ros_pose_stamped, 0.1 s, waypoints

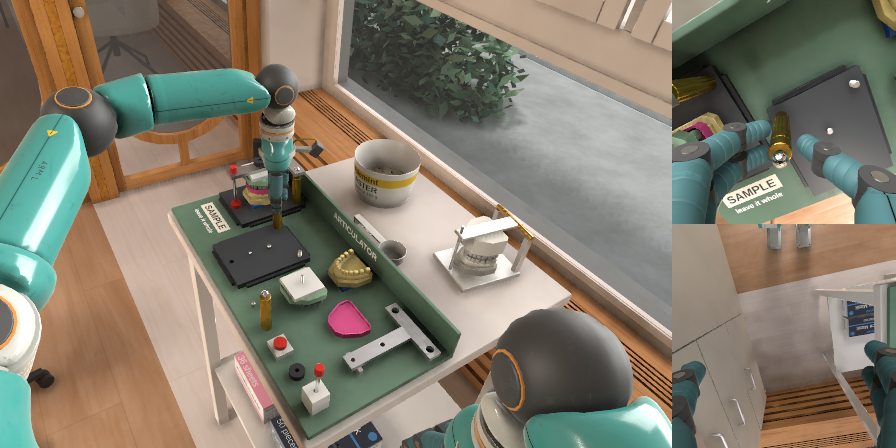R 436 -55 1081, 0 0 -100, 0 100 0, 126, tips 0 -75 146, 12 74 147, -12 74 147. L 480 580 959, 0 0 -100, -36 -93 0, 21, tips 0 20 145, 12 -19 146, -12 -19 146. Camera 238 -143 1553, 35 68 -65, 91 -40 7
right_pose: {position: {x: 0.4358, y: -0.0548, z: 1.0808}, orientation: {x: 0.000, y: 1.000, z: 0.000, w: 0.001}}
right_gripper: {position: 0.1261}
right_thumb: {thumb_x: 0.0000, thumb_y: -0.0749, thumb_z: 0.1456}
right_index: {index_x: 0.0115, index_y: 0.0736, index_z: 0.1467}
right_middle: {middle_x: -0.0115, middle_y: 0.0736, middle_z: 0.1467}
left_pose: {position: {x: 0.4801, y: 0.5801, z: 0.9588}, orientation: {x: 0.983, y: -0.184, z: 0.000, w: 0.000}}
left_gripper: {position: 0.0210}
left_thumb: {thumb_x: 0.0000, thumb_y: 0.0195, thumb_z: 0.1454}
left_index: {index_x: 0.0115, index_y: -0.0186, index_z: 0.1462}
left_middle: {middle_x: -0.0115, middle_y: -0.0185, middle_z: 0.1462}

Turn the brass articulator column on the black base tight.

right_pose: {position: {x: 0.4358, y: -0.0548, z: 1.0807}, orientation: {x: 0.002, y: 1.000, z: 0.000, w: 0.001}}
left_pose: {position: {x: 0.4813, y: 0.5799, z: 0.9584}, orientation: {x: 0.983, y: 0.186, z: -0.001, w: 0.001}}
left_gripper: {position: 0.0214}
left_thumb: {thumb_x: 0.0000, thumb_y: 0.0195, thumb_z: 0.1456}
left_index: {index_x: 0.0115, index_y: -0.0187, index_z: 0.1464}
left_middle: {middle_x: -0.0115, middle_y: -0.0190, middle_z: 0.1463}
